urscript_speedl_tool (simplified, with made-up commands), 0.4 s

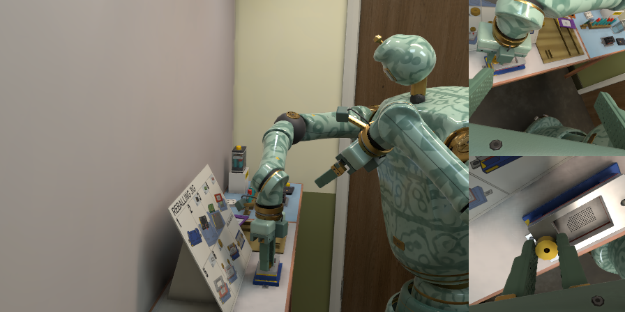R 88 544 1213, 0 100 0, 44 0 90, 22. L 229 282 1135, -40 60 69, 65 -34 68, 110. Camera 1307, 0 22 98, 100 -2 0

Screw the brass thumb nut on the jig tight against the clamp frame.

right: speedl(in_tool([0.000, 0.000, 0.000, 0.00, 0.00, 0.92]), a=5)
right: rq_move(213)
left: speedl(in_tool([0.000, 0.000, 0.000, 0.00, 0.00, 0.00]), a=5)
left: rq_move(0)
